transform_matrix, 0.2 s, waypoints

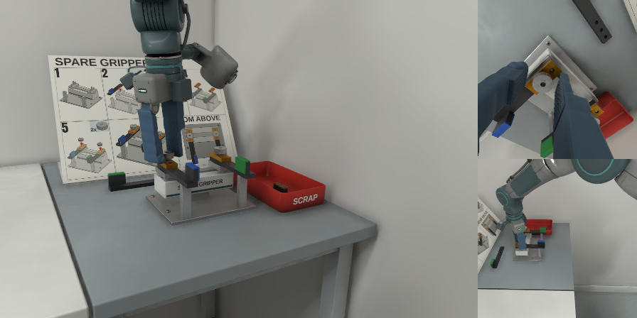R 670 -355 102, 7 -10 -99, 61 -79 12, 40. Base. Camera -23 -195 280, 89 -38 -26, -39 -92 3
matrix: 0.792 0.606 0.074 0.670 0.611 -0.786 -0.098 -0.355 -0.001 0.123 -0.992 0.102; gripper: 0.040
base: 0.000 0.000 0.000

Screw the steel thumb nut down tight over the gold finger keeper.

matrix: 0.408 0.905 0.119 0.676 0.913 -0.405 -0.047 -0.349 0.006 0.128 -0.992 0.103
